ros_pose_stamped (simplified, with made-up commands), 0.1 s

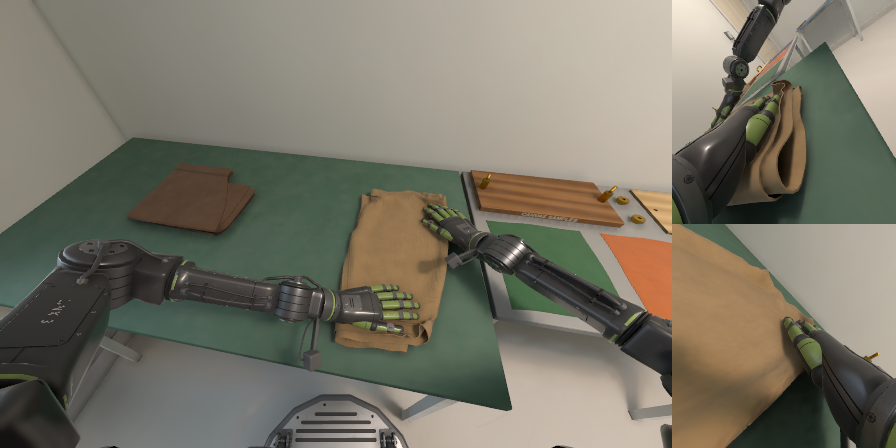R 561 -299 719, 32 8 -94, 91 25 33, 30, tips 56 104 75, 27 144 96, 5 154 101, -17 145 97, -40 122 85. L 320 -88 716, 6 -35 -94, -12 93 -35, 28, tips 51 -106 74, 27 -143 97, 4 -153 102, -18 -145 97, -40 -123 85. Base. Head 0 48. Camera 99 -1 1309, 67 0 -74, 0 -100 0
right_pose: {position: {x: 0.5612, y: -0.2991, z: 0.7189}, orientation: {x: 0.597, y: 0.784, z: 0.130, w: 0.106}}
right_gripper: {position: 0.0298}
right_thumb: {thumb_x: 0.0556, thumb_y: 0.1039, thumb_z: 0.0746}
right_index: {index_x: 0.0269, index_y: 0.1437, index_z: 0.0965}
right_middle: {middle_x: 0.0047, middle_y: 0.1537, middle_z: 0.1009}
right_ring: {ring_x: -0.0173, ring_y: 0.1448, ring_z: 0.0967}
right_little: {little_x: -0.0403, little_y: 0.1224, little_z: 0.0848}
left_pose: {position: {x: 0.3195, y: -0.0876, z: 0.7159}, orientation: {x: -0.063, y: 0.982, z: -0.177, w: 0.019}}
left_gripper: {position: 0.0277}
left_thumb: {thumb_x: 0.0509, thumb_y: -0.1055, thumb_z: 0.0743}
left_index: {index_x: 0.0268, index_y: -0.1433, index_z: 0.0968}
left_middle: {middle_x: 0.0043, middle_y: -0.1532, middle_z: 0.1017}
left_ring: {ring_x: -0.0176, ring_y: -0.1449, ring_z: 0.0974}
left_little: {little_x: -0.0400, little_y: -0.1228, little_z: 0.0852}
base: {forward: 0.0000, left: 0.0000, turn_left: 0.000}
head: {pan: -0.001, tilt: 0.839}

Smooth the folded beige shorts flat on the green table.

right_pose: {position: {x: 0.5735, y: -0.3028, z: 0.7157}, orientation: {x: 0.599, y: 0.784, z: 0.128, w: 0.103}}
right_gripper: {position: 0.0292}
right_thumb: {thumb_x: 0.0551, thumb_y: 0.1036, thumb_z: 0.0741}
right_index: {index_x: 0.0268, index_y: 0.1431, index_z: 0.0973}
right_middle: {middle_x: 0.0047, middle_y: 0.1534, middle_z: 0.1022}
right_ring: {ring_x: -0.0180, ring_y: 0.1445, ring_z: 0.0970}
left_pose: {position: {x: 0.3192, y: -0.0859, z: 0.7097}, orientation: {x: -0.063, y: 0.985, z: -0.162, w: 0.017}}
left_gripper: {position: 0.0127}
left_thumb: {thumb_x: 0.0518, thumb_y: -0.1045, thumb_z: 0.0741}
left_index: {index_x: 0.0266, index_y: -0.1423, index_z: 0.0983}
left_middle: {middle_x: 0.0065, middle_y: -0.1436, middle_z: 0.1111}
left_ring: {ring_x: -0.0178, ring_y: -0.1441, ring_z: 0.0987}
left_little: {little_x: -0.0400, little_y: -0.1233, little_z: 0.0848}
base: {forward: 0.0000, left: 0.0001, turn_left: 0.000}
